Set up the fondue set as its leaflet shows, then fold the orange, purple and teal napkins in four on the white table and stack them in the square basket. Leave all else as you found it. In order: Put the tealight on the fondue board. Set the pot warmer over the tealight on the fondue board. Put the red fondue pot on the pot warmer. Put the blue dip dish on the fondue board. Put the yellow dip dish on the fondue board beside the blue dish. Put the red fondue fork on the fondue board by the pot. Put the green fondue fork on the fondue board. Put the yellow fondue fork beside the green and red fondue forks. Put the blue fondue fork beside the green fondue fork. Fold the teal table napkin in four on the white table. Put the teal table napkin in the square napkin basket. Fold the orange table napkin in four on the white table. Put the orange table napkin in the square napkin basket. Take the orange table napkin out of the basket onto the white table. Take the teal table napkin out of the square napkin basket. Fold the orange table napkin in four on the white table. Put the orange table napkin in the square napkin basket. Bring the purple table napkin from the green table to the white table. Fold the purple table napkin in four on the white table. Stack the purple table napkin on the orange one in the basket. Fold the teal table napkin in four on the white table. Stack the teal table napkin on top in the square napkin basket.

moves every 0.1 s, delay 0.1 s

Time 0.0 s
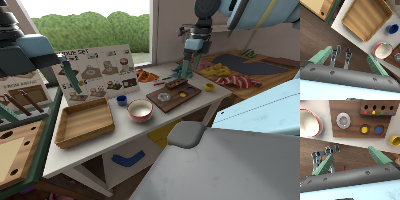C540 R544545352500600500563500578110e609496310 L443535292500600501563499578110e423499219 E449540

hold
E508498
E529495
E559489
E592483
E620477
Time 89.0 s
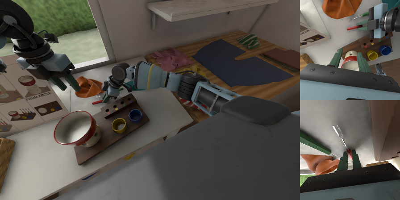C554 R435612331439577479532500405014e542570319 L426566313500600500599500489046e389528248 E474554

R500491501
R500479501501500500500
R502465501503497500500
R507460502506494500500
R514459504509491499500
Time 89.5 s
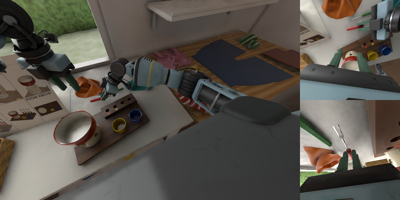C554 R436604331440577480533502406014e543566321 L426566313500600500599500489046e390528248 E474554

R521463506511489499500e516476511
R522469505513488499500
R520476502513488499500
R516482499513488499500
R513485497513487499500
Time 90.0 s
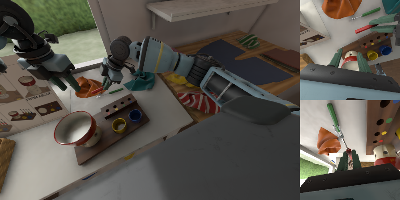C554 R445586333444581486551521417014e551556326 L426566313500600500599500489046e389528248 E474554

R511487495512487499500
R511488495513488499500
R510488496513488499500
R510489496513488499500
R510490496513488499500
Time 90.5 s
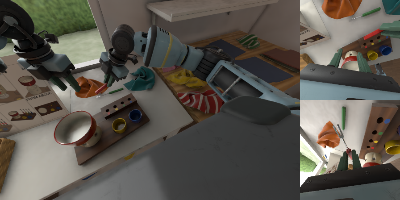C554 R452579331447585494569538438014e555550328 L426566313500600500599500489046e389528248 E474554

R510491495513487499500
R509492495512487499500
R509493496512488499500e509490502
R508493496513488499500
R507494496513488500500
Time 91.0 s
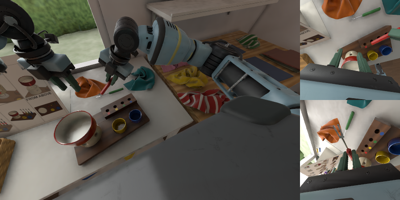C554 R457574329449586502580549466014e560546329 L426566313500600500599500489046e389528248 E474554

R506495497513488500500
R505496497513488499500
R504497498513488499500
R504498498513487499500
R502499498513487499500
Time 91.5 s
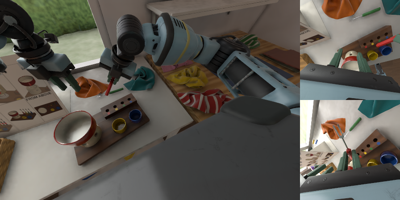C554 R460572327448585511585553495014e563543329 L426566313500600500599500489046e389528248 E474554

R500500497513488499500
R498500495513488499500
R496499493513488500500
R494500491513488500500e496494500
R493500489513488499500
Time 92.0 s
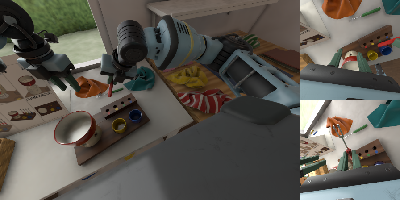C554 R460571325445581520582548530014e564542329 L426566313500600500599500489046e389528248 E474554

R492500488513487499500
R491501487513487499500
R490501487513488499500
R489500486513488500500
R490501486513488500500
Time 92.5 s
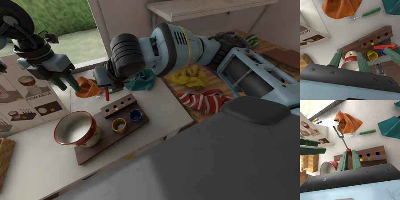C554 R455571318441576527573536559014e560540329 L426566313500600500599500489046e389528248 E474554

R490502488513488499500
R491502489513488499500
R492502490513487499500
R493502491513487499500e496495500
R493503492513488500500e496495500
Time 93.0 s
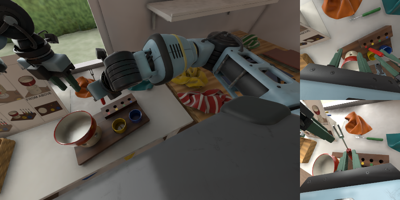C554 R450572312435570530556518581014e556539329 L426566313500600500599500489046e390528248 E474554

R496508495512489500500
R498512498510491499500
R499515500506495500500
R500516500
R500511500500500500500
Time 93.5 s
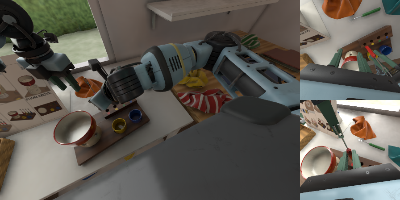C554 R448577309430564531541500591014e555539329 L426566313500600500599500489046e389528248 E474554

hold
hold
hold
R500503500
R501506499
R501508499
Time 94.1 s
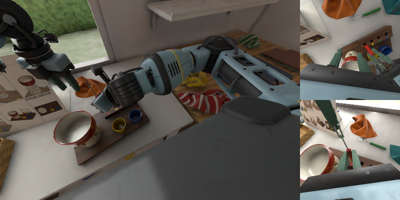C554 R448580309430564531541500591014e555542329 L426566313500600500599500489046e389528248 E474554

R501507499
R500505499
hold
hold
hold
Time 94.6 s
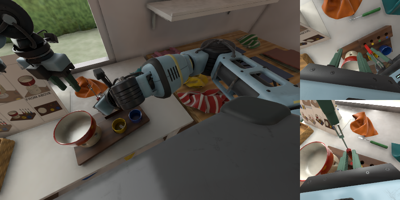C554 R448583309430564531541500591014e555544328 L426566313500600500599500489046e390528248 E474554

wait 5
R500502501
R500505501
R500507500
R500507500
R500506500
R500506501
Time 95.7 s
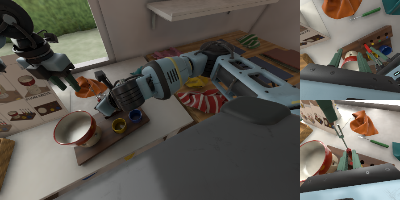C554 R448585309430564531541500591014e555546328 L426566313500600500599500489046e390528248 E474554

R500507501
R500506500
R500504500
Re501496501
hold
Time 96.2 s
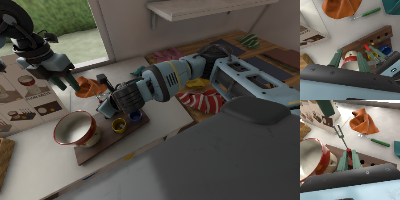C554 R448588309430564531541500591014e555548328 L426566313500600500599500489046e390528248 E474554

hold
R500503500
R500506500
R500507500
R500507500
